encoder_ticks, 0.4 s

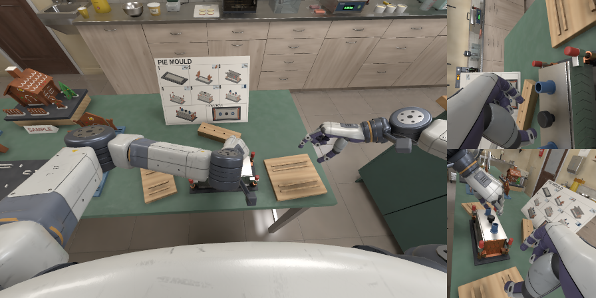R joints 35 88 -54 109 144 -48 -58, 409 -298 198, -14 45 -88, 60 74 28, 38, tips 15 10 125, 15 83 126, 6 43 74, -10 40 66, -22 39 59. L joints 66 15 -93 123 18 -97 42, 430 -33 154, 41 36 -84, -65 76 1, 29, tips 15 -16 125, 15 -78 125, 7 -43 74, -10 -40 66, -21 -39 60. Torso joints 805. Base. Head -3 55. Camera 122 -4 646, 57 -3 -82, -5 -100 0
2449,3055,1434,3292,3688,1498,1385,38,15,10,125,15,83,126,6,43,74,-10,40,66,-22,39,59,2798,2217,986,3451,2249,945,2525,29,15,-16,125,15,-78,125,7,-43,74,-10,-40,66,-21,-39,60,805,0,0,2048,2015,2675

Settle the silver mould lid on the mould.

2449,3055,1434,3292,3689,1498,1384,38,16,11,124,15,83,126,6,43,74,-10,40,66,-21,39,59,2754,2229,1016,3433,2243,915,2597,29,15,-16,125,15,-78,125,7,-43,74,-10,-40,65,-21,-39,59,805,0,0,2048,2014,2674
